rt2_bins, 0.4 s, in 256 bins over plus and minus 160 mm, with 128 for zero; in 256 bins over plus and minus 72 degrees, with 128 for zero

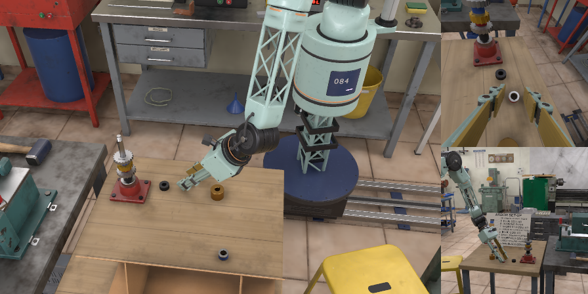R 526 -669 34, -39 -52 -76, -80 60 0, 48. Base. Camera 1429 -724 994, -73 13 -68, 17 99 0

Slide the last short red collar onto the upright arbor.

0 128 128 126 128 128 128 186 128 128 128
